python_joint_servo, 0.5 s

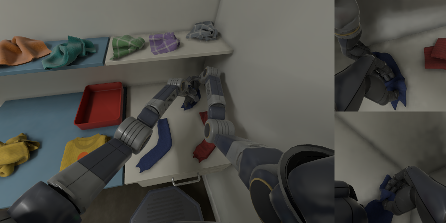R joints 10 53 6 42 7 -58 -20, 718 -306 777, 4 0 -100, 100 4 4, 21, tips 13 26 124, 21 62 126, 4 62 126, -13 62 122, -28 65 109. L joints -35 69 -13 13 26 -46 -22, 600 -239 776, 0 -1 -100, -59 81 -1, 29, tips 15 -21 125, 21 -65 126, 4 -65 126, -12 -66 121, -28 -68 109. Torso joints 511. Base. Head -10 52. Camera 111 -18 1365, 60 -10 -79, -17 -98 0
right.servo_j([0.173, 0.930, 0.113, 0.736, 0.122, -1.007, -0.348])
right.gripper.move(0.021)
right.move_thumb(0.013, 0.026, 0.124)
right.move_index(0.021, 0.062, 0.126)
right.move_middle(0.004, 0.062, 0.126)
right.move_ring(-0.013, 0.062, 0.122)
right.move_little(-0.028, 0.065, 0.109)
left.servo_j([-0.612, 1.207, -0.232, 0.231, 0.461, -0.801, -0.391])
left.gripper.move(0.029)
left.move_thumb(0.015, -0.021, 0.125)
left.move_index(0.021, -0.065, 0.126)
left.move_middle(0.004, -0.065, 0.126)
left.move_ring(-0.012, -0.066, 0.121)
left.move_little(-0.028, -0.068, 0.109)
torso.move(0.511)
base.move(0.000, 0.000, 0.000)
head.move(-0.174, 0.906)

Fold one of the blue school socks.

right.servo_j([0.169, 0.893, 0.114, 0.787, 0.125, -1.025, -0.346])
right.gripper.move(0.001)
right.move_thumb(0.015, 0.035, 0.125)
right.move_index(0.021, 0.049, 0.125)
right.move_middle(0.004, 0.051, 0.125)
right.move_ring(-0.013, 0.050, 0.122)
right.move_little(-0.027, 0.055, 0.109)
left.servo_j([-0.631, 1.274, -0.213, 0.086, 0.483, -0.735, -0.439])
left.gripper.move(0.008)
left.move_thumb(0.015, -0.032, 0.125)
left.move_index(0.021, -0.053, 0.126)
left.move_middle(0.004, -0.054, 0.126)
left.move_ring(-0.012, -0.058, 0.121)
left.move_little(-0.028, -0.057, 0.109)
